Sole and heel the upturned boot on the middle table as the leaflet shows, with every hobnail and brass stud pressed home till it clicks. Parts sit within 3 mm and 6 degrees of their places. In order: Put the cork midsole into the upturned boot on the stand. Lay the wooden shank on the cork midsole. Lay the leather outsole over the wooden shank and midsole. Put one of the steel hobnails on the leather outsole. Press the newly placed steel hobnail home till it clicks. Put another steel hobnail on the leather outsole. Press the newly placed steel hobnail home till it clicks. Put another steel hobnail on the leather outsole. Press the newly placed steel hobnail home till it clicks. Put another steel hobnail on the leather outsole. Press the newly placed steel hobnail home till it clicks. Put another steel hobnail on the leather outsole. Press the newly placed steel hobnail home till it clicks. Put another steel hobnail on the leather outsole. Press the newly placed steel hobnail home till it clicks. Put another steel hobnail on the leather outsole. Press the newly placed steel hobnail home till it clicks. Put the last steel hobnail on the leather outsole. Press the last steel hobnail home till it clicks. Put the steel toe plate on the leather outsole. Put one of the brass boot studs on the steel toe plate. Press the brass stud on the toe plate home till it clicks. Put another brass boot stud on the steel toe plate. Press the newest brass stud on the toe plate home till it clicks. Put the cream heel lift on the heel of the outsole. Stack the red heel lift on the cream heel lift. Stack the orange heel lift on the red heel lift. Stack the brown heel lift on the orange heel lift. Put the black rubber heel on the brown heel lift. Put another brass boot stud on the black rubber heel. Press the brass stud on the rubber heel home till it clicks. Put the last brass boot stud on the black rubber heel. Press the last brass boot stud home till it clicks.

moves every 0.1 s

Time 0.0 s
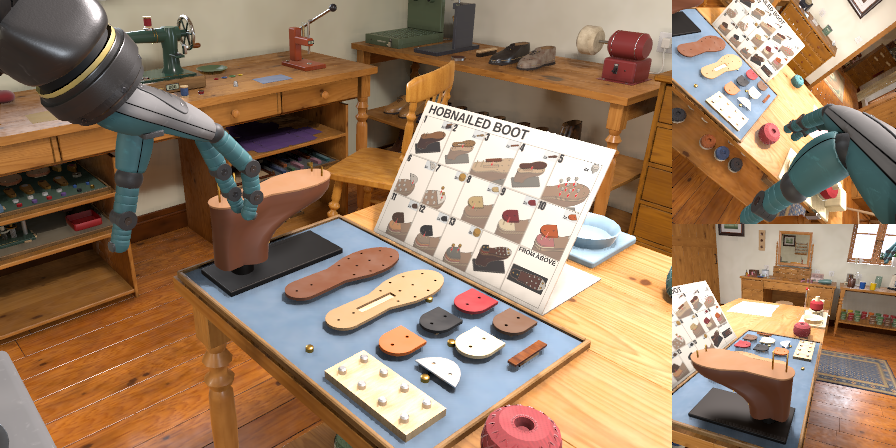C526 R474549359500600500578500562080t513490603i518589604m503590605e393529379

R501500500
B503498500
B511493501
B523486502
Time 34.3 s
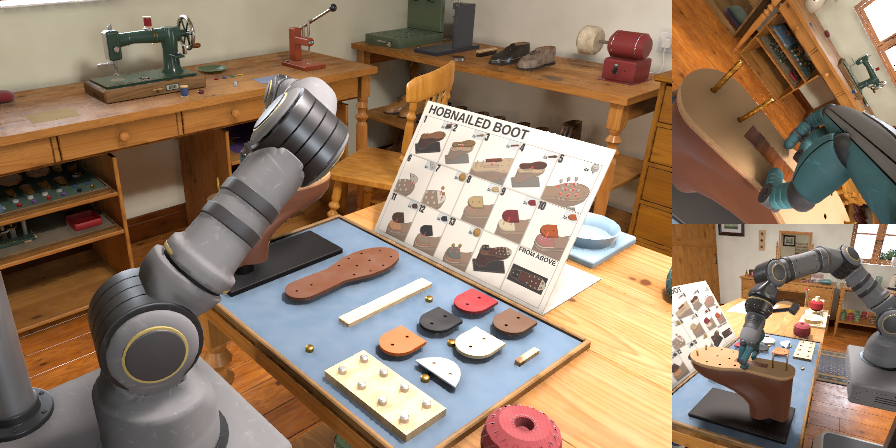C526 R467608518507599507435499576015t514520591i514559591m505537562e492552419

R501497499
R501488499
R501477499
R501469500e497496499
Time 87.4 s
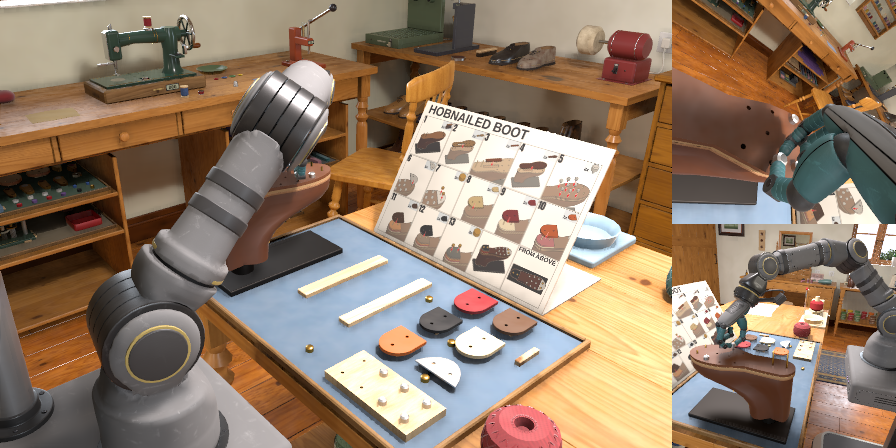C526 R484604522501600500482500598003t515527590i516548591m505538554e487547419

R500506500t500501500i500499500
Rt500499500i500501500
Rt500498500
Rt500498500i500502500
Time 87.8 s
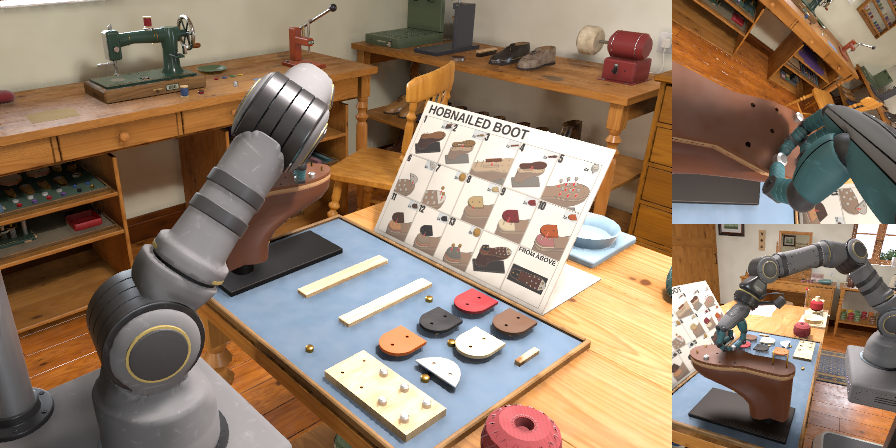C526 R484606522501600500482500598005t514526591i515549591m505538554e487548419

Rt500497500i500503500
Rt500497500i500504500
Rt500498500i499504500m500499502
Rt500500499m500500505
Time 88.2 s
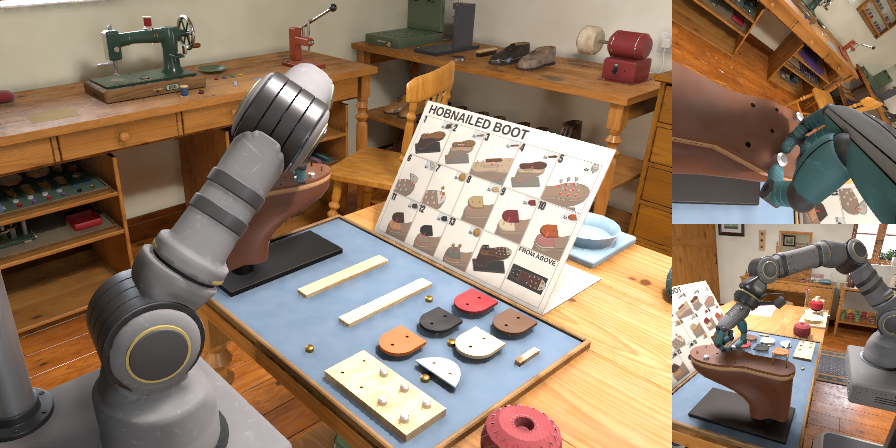C526 R484606522501600500482500598009t514523591i515553591m505537554e487548419

Rt500501500m500500505
Ri500501500m500500505
Rm500500504
Rm500500502
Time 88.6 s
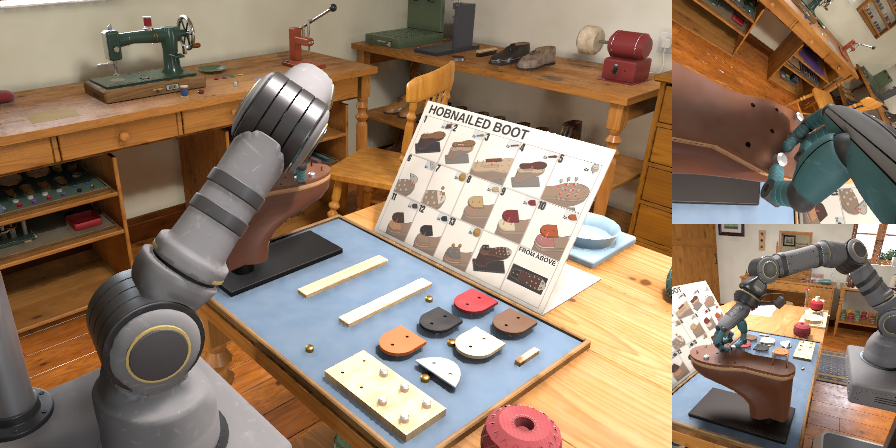C526 R484606522501600500482500598009t514524591i515555592m505537560e487548419

Rm500500502
hold
R501499499
R501494498
R501490498t500503500i500497500
R501489498t500505500i500495500
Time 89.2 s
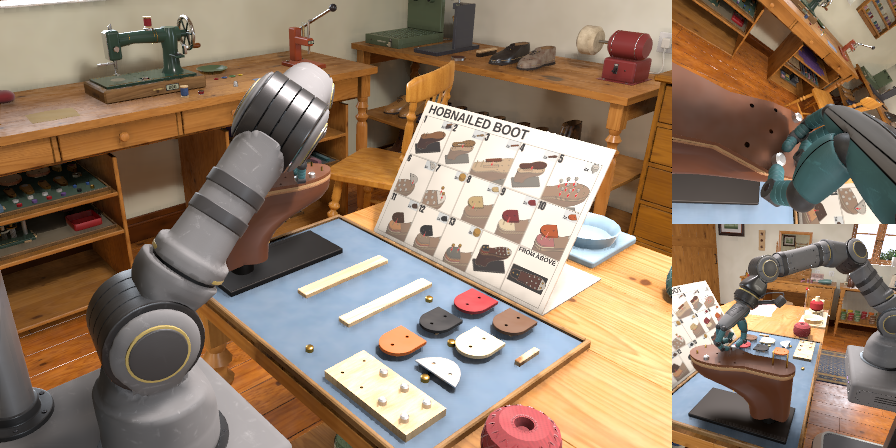C526 R484605522500600500482500598008t514524591i515554592m505537562e487547419

hold
Ri501495500
Ri501495500
Ri500495500
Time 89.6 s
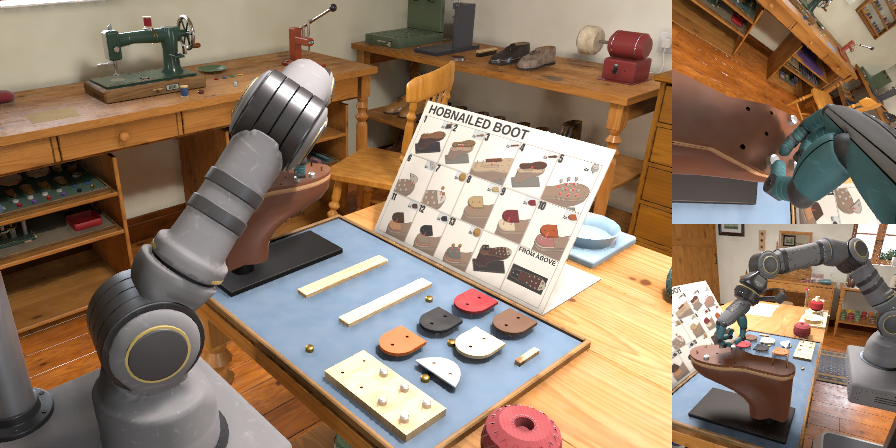C526 R484603521501600500482500598001t514529591i516549592m505537562e487547418

Rt500502500i500495500
Rt500504500i500495500
hold
Rt500504499
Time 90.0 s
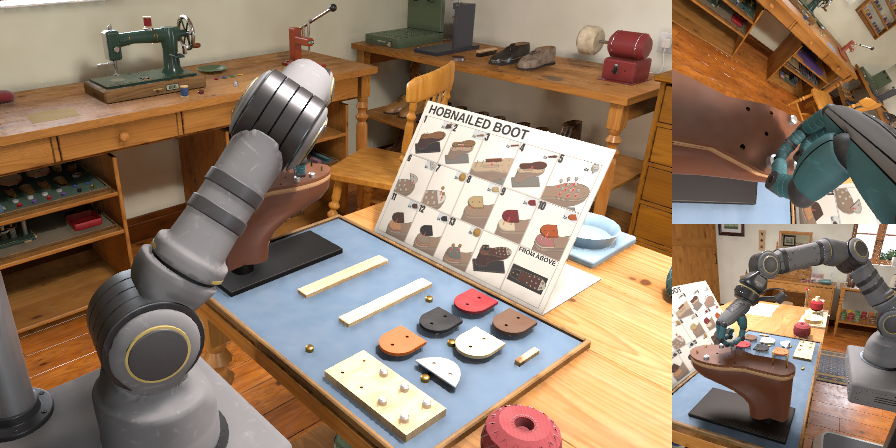C526 R484603521501600500482500598000t514532591i516543592m505537562e487547418

Rt500505499i500499499
R500502500t500505500
R501505500t501501499i501498498
R501507500t501501499i501496498m500500498
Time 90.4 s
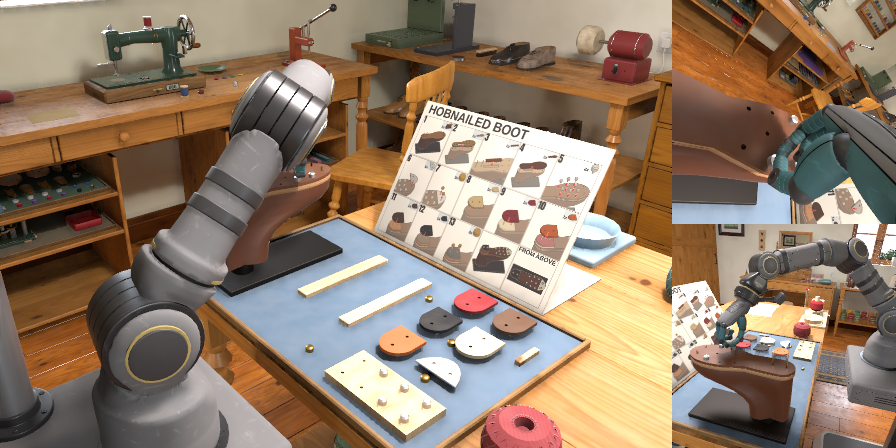C526 R484604522501600500482500598000t514534591i516543592m505537562e487547418

R501508499t501501498m500500497
R501510499t501503498i501495498
R501512498m500500497
Ri500496499
